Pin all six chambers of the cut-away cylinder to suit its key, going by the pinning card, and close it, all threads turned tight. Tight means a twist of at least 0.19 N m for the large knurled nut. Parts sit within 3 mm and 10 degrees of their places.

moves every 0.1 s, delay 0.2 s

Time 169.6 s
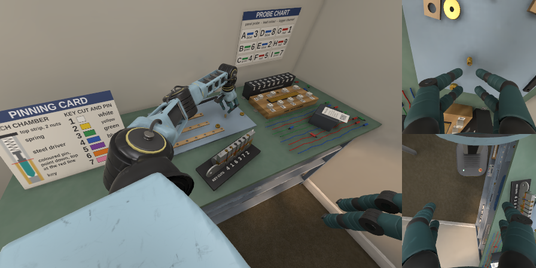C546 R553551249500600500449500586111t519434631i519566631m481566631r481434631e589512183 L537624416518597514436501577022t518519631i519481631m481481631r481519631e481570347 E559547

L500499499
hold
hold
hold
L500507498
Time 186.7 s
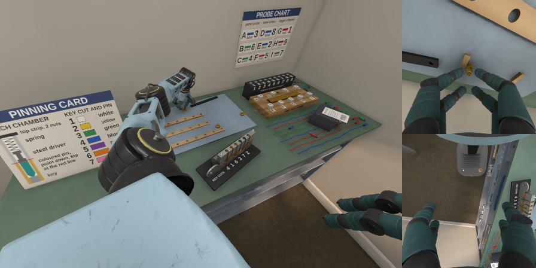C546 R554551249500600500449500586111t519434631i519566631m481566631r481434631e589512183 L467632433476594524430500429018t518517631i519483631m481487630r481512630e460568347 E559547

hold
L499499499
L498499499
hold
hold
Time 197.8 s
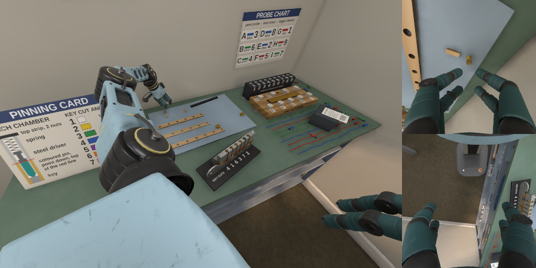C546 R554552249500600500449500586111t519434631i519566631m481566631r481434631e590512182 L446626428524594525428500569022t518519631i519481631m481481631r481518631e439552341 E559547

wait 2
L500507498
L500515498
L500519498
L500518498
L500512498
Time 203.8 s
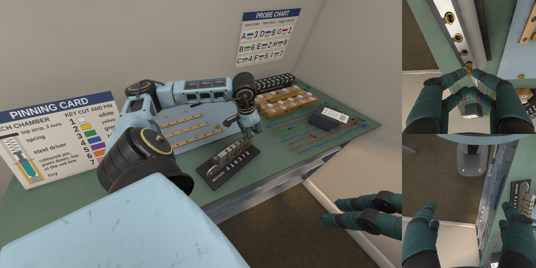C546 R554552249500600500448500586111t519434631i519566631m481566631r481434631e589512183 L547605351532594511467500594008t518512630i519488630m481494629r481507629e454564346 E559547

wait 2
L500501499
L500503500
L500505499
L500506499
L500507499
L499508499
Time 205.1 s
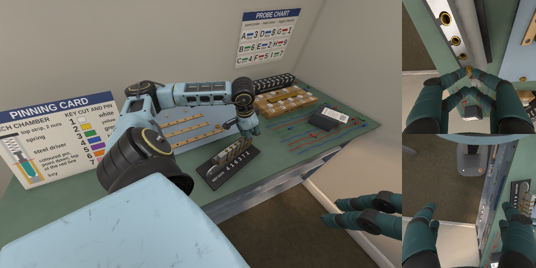C546 R553552249500600500449500586111t519434631i519566631m481566631r481434631e589512183 L547609351532594511467500594008t518512630i519488630m481494629r481507629e453564346 E559547

hold
Lt500497499i500505499m500502499r500498499
Lt500499500i500502500m500501500r500499500
Lt500501500i500499500m500499500r500501500
L499499499t500503500i500497500m500497500r500503500
Lt500505500i500495500m500495500r500505500
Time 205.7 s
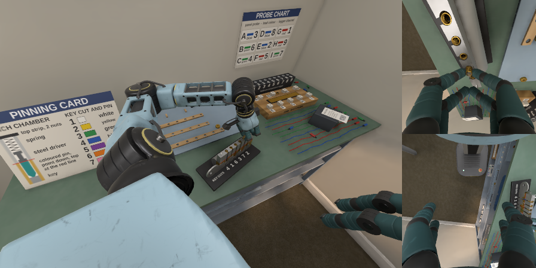C546 R553552249500600500448500586111t519434631i519566631m481566631r481434631e589512183 L547609351532594511467500594008t518512630i519488631m481494629r481507629e453564346 E559547

Lt500506500i500494500m500490501r500508501
Lt500504500i500496500m500491501r500508501
Lm500493501r500506501
Lm500496501r500504501
hold
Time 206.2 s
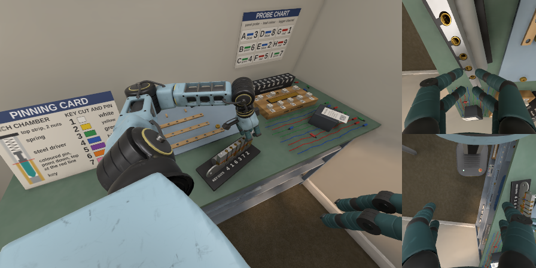C546 R553552249500600500449500586111t519434631i519566631m481566631r481434631e589512183 L547609351532594511467500594021t518519631i519482631m481485630r481515630e453564346 E559547

L500498498
L500493498
L500487498m500499500
L499480499e503494502
L499475499
L499476499
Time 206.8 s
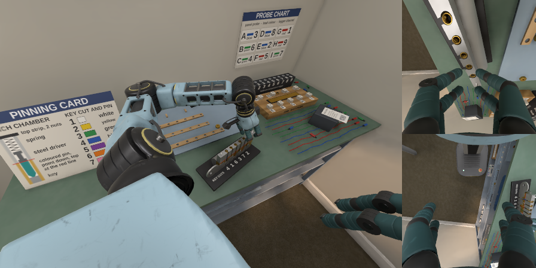C546 R553552249500600500449500586111t519434631i519566631m481566631r481434631e589512183 L547607351532594511467500594022t518519631i519481631m481482631r481519631e453564346 E559547

L499479499
L500486499
hold
hold
hold
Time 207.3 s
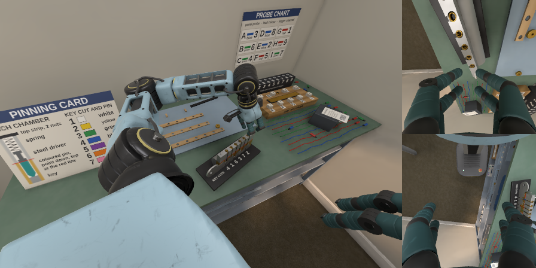C546 R553551249500600500448500586111t519434631i519566631m481566631r481434631e589512183 L547599351532594511467500594022t518519631i519481631m481481631r481519631e454562347 E559547

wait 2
Lt500507502i500493502m500493502r500507502
Lt500522504i500478504m500478504r500522504
Lt500533503i500465503m500465503r500535503
Lt500538499i500463499m500463499r500539499
Lt500527496i500471496m500471496r500529496
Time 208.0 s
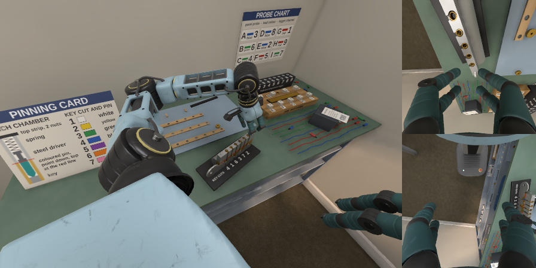C546 R553551249500600500448500586111t519434631i519566631m481566631r481434631e589512183 L547598351532594511467500594037t518528633i519474633m481474633r481526633e454562347 E559547

hold
hold
Lm500497499
hold
B505499501
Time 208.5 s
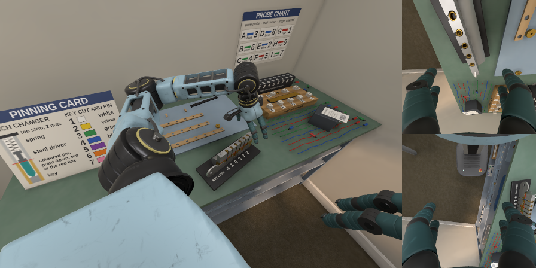C546 R553551249500600500449500586111t519434631i519566631m481566631r481434631e589512183 L547598351532594511467500594112t518566631i519435631m481435632r481565631e454562347 E559547

B514497503
B524495505
B532493507
B540491509
B547489511
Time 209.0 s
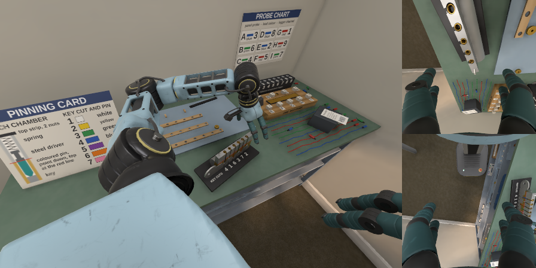C547 R558551251500600500449500586111t519434631i519566631m481566631r481434631e594512185 L552598354533594511468500595112t518567631i519434631m481434631r481566631e461562350 E559547

B552488512
B555488512
B556488512
B555488512
B553488512
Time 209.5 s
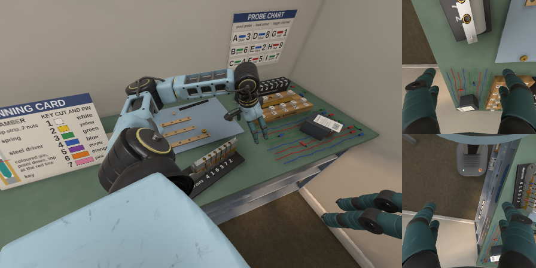C547 R557556250500600500448500586111t519434631i519566631m481566631r481434631e593516185 L550602353532594511467500594112t518567631i519434631m481434631r481566631e458566348 E559547

B549489511
B543491510
B535493508
B527494506
B518496504
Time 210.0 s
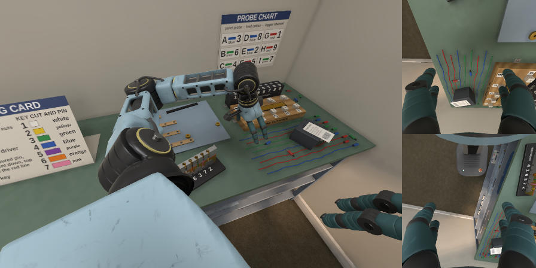C548 R554557250500600500450500586111t519434631i519566631m481566631r481434631e591517184 L549603352532594511468500595112t518567631i519434631m481434631r481566631e457567349 E559547

hold
hold
hold
hold
hold
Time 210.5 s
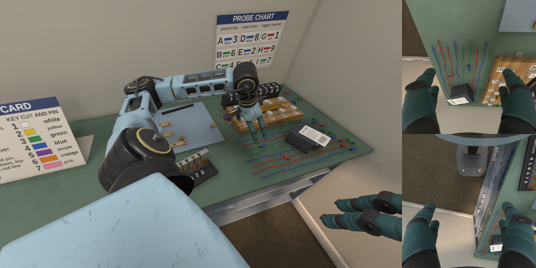C547 R551553253500600500448500585111t519434631i519566631m481566631r481434631e587514187 L544600355532594511466500594112t518567631i519434631m481434631r481566631e450563350 E559547

hold
hold
hold
hold
L494500504500497500500t500489500i500511500m500511500r500489500
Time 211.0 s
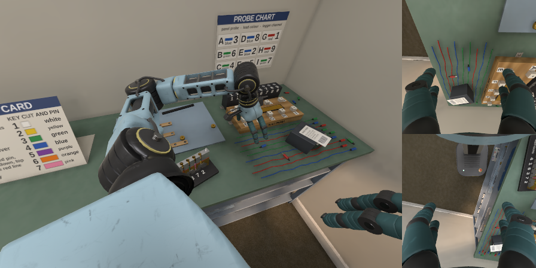C547 R556554249500600500449500586111t519434631i519566631m481566631r481434631e591514183 L550600352532594511468500595112t518567631i519434631m481434631r481566631e457564348 E559547

L489502511501494500500t500487500i500512500m500512500r500488500
L480504520501489499500t500488500i500511500m500511500r500488500
L473505527501485498500t500489500i500510500m500510500r500489500
L464506535501481498500t500488496i500511499m500510499r500489498
L459507541501478498500t500488492i500511496m500510497r500489494
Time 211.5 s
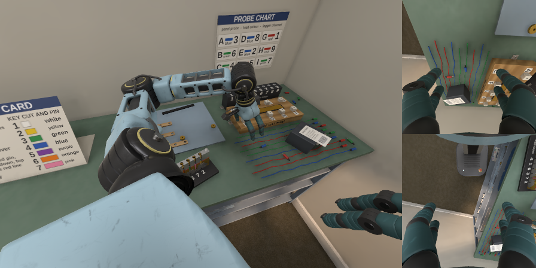C547 R556554249500600500449500586111t519434631i519566631m481566631r481434631e591514183 L547601355532594513463500593093t518554631i519445631m481445632r481555631e454562347 E559547

L455507545502476498500t500490490i500511490m500511491r500487487
L454508547502475498500t500495492m500508491r500494491
L453508548502475498500t500496494i500505491m500505491r500495492
L452508548502475499500t500500499i500503497m500503496r500500499
L452508548503475499500t500497499i500505500m500505500r500495499
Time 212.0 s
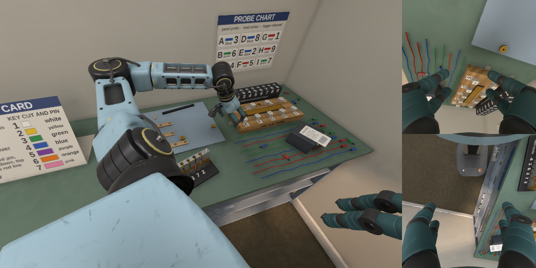C547 R556554249500600500449500586111t519434631i519566631m481566631r481434631e591514183 L532604371530593523437500578060t518537621i519461624m481460625r481538622e441546342 E559547

L452508547503475499500t500499499i500502497m500502497r500499498
L452508546503475499500t500497499i500503499m500503499r500496499
L452508546503475499500t500495499i500507498m500507498r500493498
L452508546503474499500t500501499i500499498m500500498r500501499
L452509546503474499500m500498498
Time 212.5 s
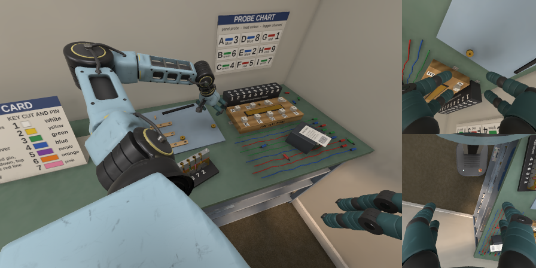C547 R556554249500600500449500586111t519434631i519566631m481566631r481434631e591514183 L513608391522591535415500552052t518534618i519466619m481465620r481534619e436537337 E559547

L452508546503474500500
L452509546503474500500
L452509546503474500500
L452509546503474500500
L452510546504474501500
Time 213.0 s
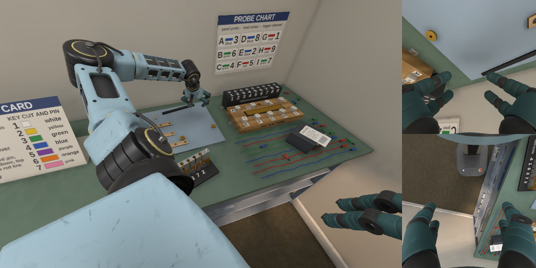C547 R556554249500600500449500586111t519434631i519566631m481566631r481434631e591514183 L496611408511590542403501523054t518535617i519465618m481465618r481535618e436537337 E559547

L452511545504474501500
L453514545504474501500
L455516543503475501500
L460521537503476501500
L467524529503479502500
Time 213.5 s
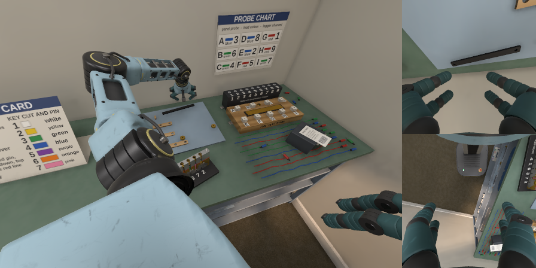C547 R556554249500600500449500586111t519434631i519566631m481566631r481434631e591514183 L474616429493588547401501484054t518535617i519465618m481465618r481535618e440545341 E559547

L478526517502485502500
R500500498 L489523508501490501500
L496516502501495501500
L499508499
L500503498
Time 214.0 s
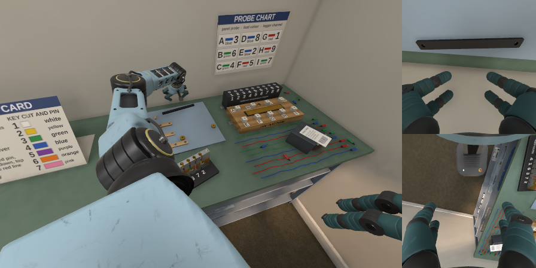C547 R556554249500600500449500586111t519434631i519566631m481566631r481434631e591514182 L462625441480587545409500460054t518535617i519465618m481465618r481535618e448560345 E559547

hold
hold
hold
hold
hold
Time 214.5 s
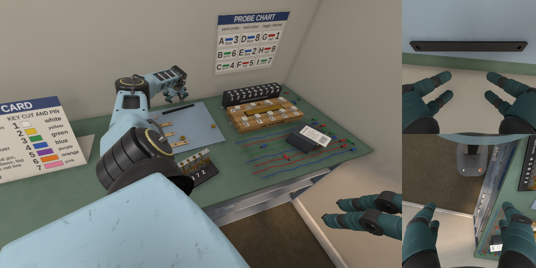C547 R556554249500600500449500586111t519434631i519566631m481566631r481434631e591514183 L462627441479587545409500458054t518535617i519465618m481465618r481535618e450562345 E559547

hold
L500498498
hold
hold
L500499498
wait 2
L499507500
L497515503500499500500
L497524504
L498528503
L499527501
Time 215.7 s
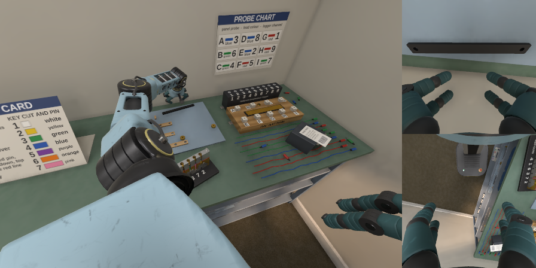C547 R556554249500600500449500586111t519434631i519566631m481566631r481434631e591514183 L461630442479587545410500457054t518535617i519465618m481465618r481535618e451563346 E559547

L499521499
L499513498
hold
hold
hold
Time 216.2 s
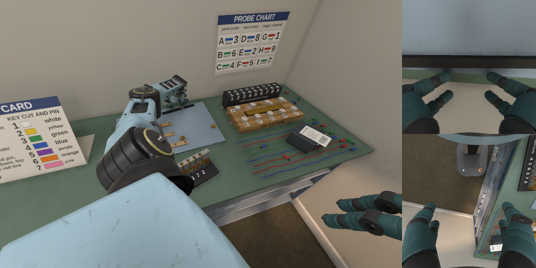C547 R556554249500600500449500586111t519434631i519566631m481566631r481434631e591514183 L461639443479587545410500457054t518535617i519465618m481465618r481535618e456570346 E559547

hold
L501500496
L503501493500501500500
L506501489500504500500i500499501
L508501484499507499500t500501501
L511501479498510499500
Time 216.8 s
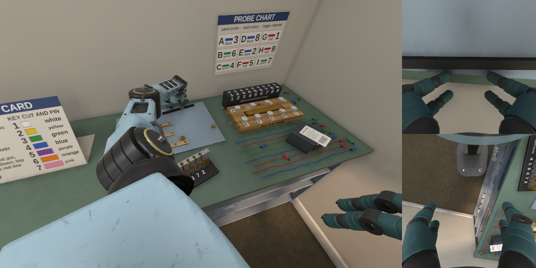C547 R556554249500600500449500586111t519434631i519566631m481566631r481434631e591514183 L461639443479587545410500457053t518535617i519465617m481465618r481535618e456570346 E559547

L512501476497511499500
L512502473496512499500t501501500
L512502472496513499500
L511502471496513499500
L510502471496513499500
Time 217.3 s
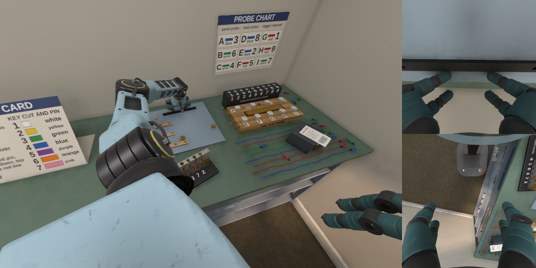C547 R556554249500600500449500586111t519434631i519566631m481566631r481434631e591514183 L465639436485588546405500468055t518536618i519465618m481465618r481535618e448562345 E559547

L508502472496512499500
L507502474496511499500
L505502479497509499500
L504502483497507499500
Lt499501501
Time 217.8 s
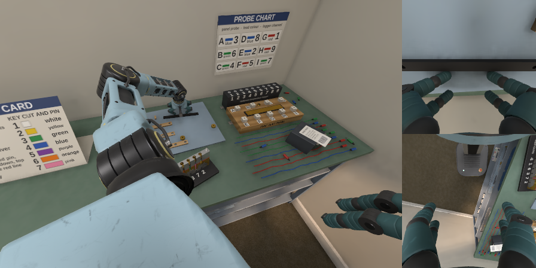C547 R556554249500600500449500586111t519434631i519566631m481566631r481434631e591514183 L469639426493590544401500485054t519535618i519465618m481465618r481535618e443551343 E559547

L501502493
hold
hold
L499502497500500500500
Lt500501500
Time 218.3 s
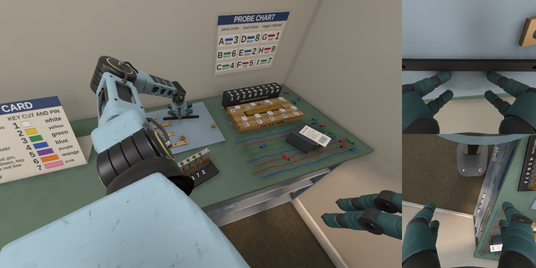C547 R556554249500600500449500586111t519434631i519566631m481566631r481434631e591514183 L471639422496591542400500491054t518535618i519465618m481465618r481535618e442548343 E559547

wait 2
Li500500499
L500500498t500492493i500508493m500508493r500492493
L500494498t500489491i500511491m500511491r500489491
L500486499500501500500t500490493i500510493m500510493r500490493e496495497
L500482499499506500500t500491497i500509496m500509496r500491496
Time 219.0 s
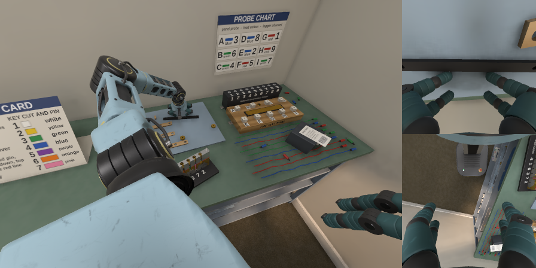C547 R556554249500600500449500586111t519434631i519566631m481566631r481434631e591514183 L470640422496591542400500491050t518533616i519467616m481467617r481533616e442548342 E559547

L499483497497512500500t500496499i500503498m500503498r500497498
L498488496496518500500t500496499i500505499m500504499r500495499
L498492496495521500500t500497498i500505497m500505497r500495497
L498494496494523501500t500493496i500511494m500511494r500489494
L498496495493523501500t500498500i500503499m500503499r500497499
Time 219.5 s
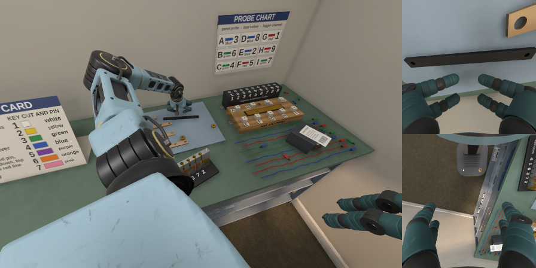C547 R556553249500600500449500586111t519434631i519566631m481566631r481434631e591514183 L470634421501592539400500504025t518520609i519479609m481479609r481521609e440544341 E559547

L498496494493523501500t500496499i500505498m500505498r500495498
L497497493494524502500t500503503i500496504m500496504r500504504
L497497493494524502500t500503502i500496503m500497503
L496497493494524503500r500504503
L497497494494523503500
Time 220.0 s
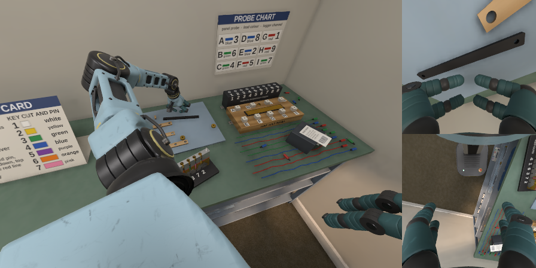C547 R556553249500600500449500586111t519434631i519566631m481566631r481434631e591514183 L470633419511595529406500535016t518516608i519484607m481484607r481515607e439544340 E559547

L497497494495523503500
L497497494495524503500
L497497493495524504500
L496497493495524505500
L496497493496523505500
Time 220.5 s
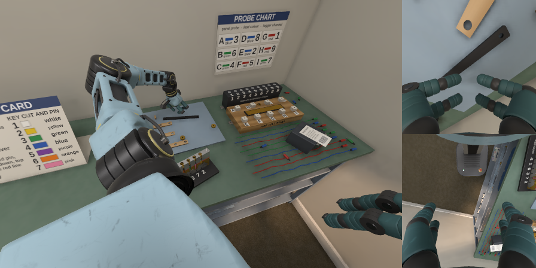C547 R556553249500600500449500586111t519434631i519566631m481566631r481434631e591514183 L469632417514598517423500563021t518519609i519481609m481482609r481518609e440546341 E559547

L496498494496523505500
L496498494496523505500
L496497494496523506500
L496497493497523506500
L496498493498524506500
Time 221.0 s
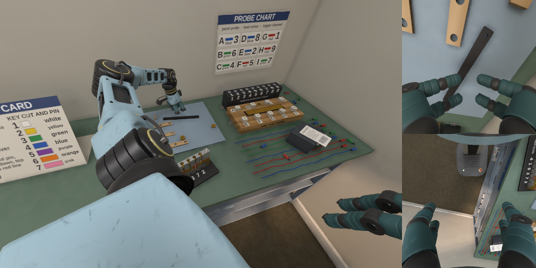C547 R556553249500600500449500586111t519434631i519566631m481566631r481434631e591514183 L467632415511599507447500585021t518519609i519481609m481482609r481518609e441549342 E559547

L496498494498524506500
L496500494498523506500
L496501495499522506500
L498505496499517505500
L498508496500512504500
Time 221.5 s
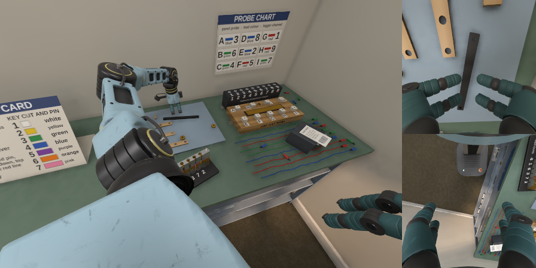C547 R556553249500600500449500586111t519434631i519566631m481566631r481434631e591514183 L466631413504600501477500597021t518519609i519481609m481482609r481518609e442551343 E559547

L499507497
L499504498500503501500
hold
hold
hold
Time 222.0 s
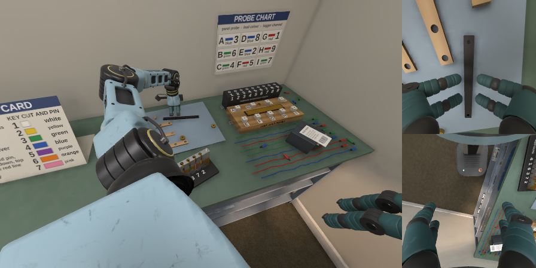C547 R556553249500600500449500586111t519434631i519566631m481566631r481434631e591514183 L465634412500600500490500600021t518519609i519481609m481482609r481518609e443553343 E559547

L501500498
L505504498
L509510499
L512517499
L511521499
L508521499
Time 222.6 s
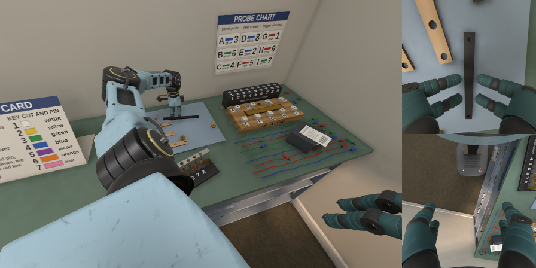C547 R556553249500600500449500586111t519434631i519566631m481566631r481434631e591514183 L466635412500600500490500600021t518519609i519481609m481482609r481518609e444554343 E559547

L504517498
L501511498
L500505498
hold
hold
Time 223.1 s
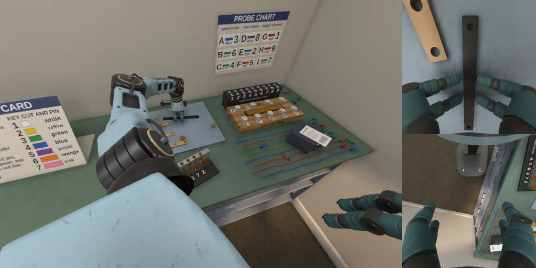C547 R556553249500600500449500586111t519434631i519566631m481566631r481434631e591514183 L469643412500600500490500600021t518519609i519481609m481482609r481518609e447559344 E559547

hold
Lt500495500i500505500m500505500r500495500
hold
Lt500495500i500505500m500505500r500495500
Lt500500499i500500499m500501499r500499499
Lt500498498i500504497m500504497r500496497
hold
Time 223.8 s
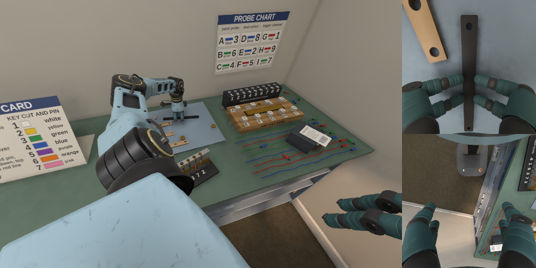C547 R556553249500600500449500586111t519434631i519566631m481566631r481434631e591514183 L469644412500600500490500600014t518515610i519485609m481485610r481515610e447560344 E559547

Lt500497499m500505498r500496498
Li500502500m500503499
Li500502499r500497499
Lt500498499i500503499m500504498
Lt500498499i500504498r500496498
Lt500497499m500505498r500495498
Li500505497m500506497r500494497
R499497499e500497501 L499498499t500496498i500506497e502498501
R499491499e500490501 L499492499m500507496r500493496e502492501
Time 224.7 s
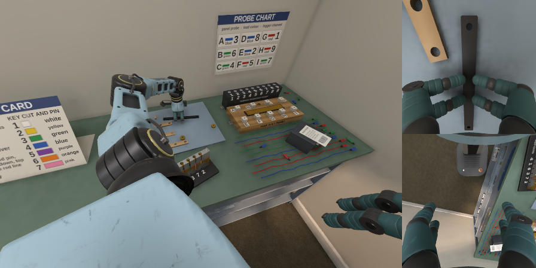C547 R556553249500600500449500586111t519434631i519566631m481566631r481434631e591514183 L469643412500600500490500600009t518512608i519487608m481488608r481513608e447560345 E559547

R500482499e500482501 L500483499i500507496m500508495r500493495e501483500
R500475498e500476501 L500474498e500476500
R500473497e500473501 L500471498t500495496i500508494m500509493r500491494e500474500
R499476497e500476501 L499475498e501477500
Re500484501 L499484498t500494496i500509493m500510493r500490493
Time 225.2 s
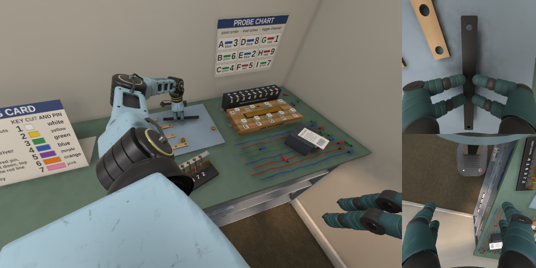C547 R558548252500600500449500586111t519434631i519566631m481566631r481434631e594510186 L472639415500600500491500600009t518512608i519487608m481488608r481512608e450556348 E559547

hold
R500498499 L500497499i500511492m500511491r500489492
Lt500493495m500512491
Li500512491r500488491
Lm500513490
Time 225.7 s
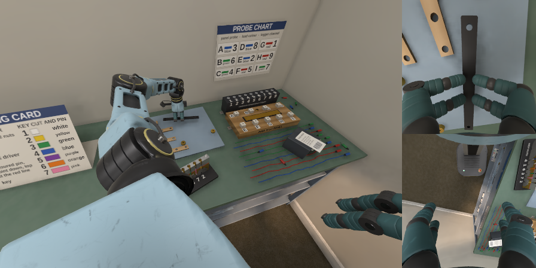C547 R551553248500600500450500587111t519434631i519566631m481566631r481434631e585513181 L466643412500600500492500600009t518512608i519487608m481488608r481512608e443559345 E559547

Lt500492494i500513490r500487490
Lm500514489
Lt500491493i500514489m500514488r500486489 B494501498
B483504495
Li500515488m500515487r500485488 B470506492
B459509489
Lt500490492i500515487m500516486r500484487 B450511486
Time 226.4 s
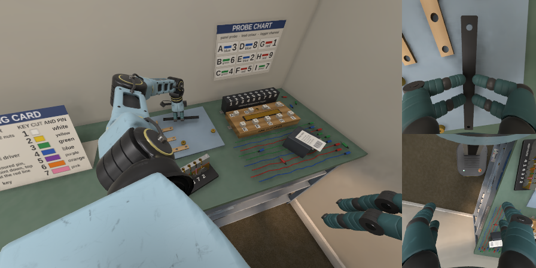C548 R550553247499600500450500587111t519434631i519566631m481566631r481434631e582513180 L465643411500600500492500600009t519512608i519487608m481488608r481512608e440559344 E559547

B443512484
B438513483
B436514482
B436514482
B438513483
